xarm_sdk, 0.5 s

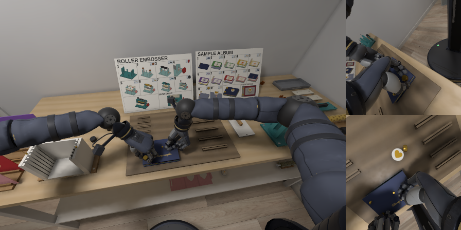R 446 -49 48, -22 68 -70, 21 -66 -72, 0, tips 16 40 124, 24 50 125, 5 47 123, -9 41 61, -21 40 55. L 414 52 49, 0 1 -100, 39 92 1, 24, tips 15 -28 125, 23 -66 125, 6 -67 125, -10 -40 66, -22 -39 59. Base. Head -10 46. Camera 129 -14 575, 69 -12 -72, -17 -98 0
right.set_servo_cartesian([446.4, -49.2, 47.8, -134.2, 0.1, 17.7])
right.set_gripper_position(0)
right.move_thumb(15.7, 40.4, 123.8)
right.move_index(23.7, 49.9, 125.0)
right.move_middle(5.4, 46.6, 123.0)
right.move_ring(-9.4, 40.8, 60.5)
right.move_little(-21.1, 40.2, 54.6)
left.set_servo_cartesian([413.6, 52.4, 49.0, 179.5, -0.3, 156.9])
left.set_gripper_position(209)
left.move_thumb(15.0, -27.6, 124.8)
left.move_index(23.3, -65.8, 125.1)
left.move_middle(5.8, -66.6, 125.4)
left.move_ring(-9.5, -40.0, 65.7)
left.move_little(-21.6, -39.5, 59.3)
base.move(0.0, 0.0, 0.0)
head.move(-10.0, 45.8)

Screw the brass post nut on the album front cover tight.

right.set_servo_cartesian([445.9, -49.1, 45.1, -134.0, 0.2, 17.7])
right.move_thumb(15.9, 44.1, 123.4)
right.move_index(22.6, 48.1, 124.5)
right.move_middle(5.7, 50.2, 124.7)
right.move_ring(-9.5, 41.1, 60.6)
right.move_little(-20.8, 40.2, 54.5)
left.set_servo_cartesian([411.4, 50.9, 49.1, 179.6, -0.4, 196.1])
left.set_gripper_position(210)
left.move_thumb(15.6, -27.4, 124.8)
left.move_index(23.3, -65.7, 125.1)
left.move_middle(5.8, -67.3, 125.4)
left.move_ring(-9.5, -40.0, 65.1)
left.move_little(-21.5, -39.5, 59.3)
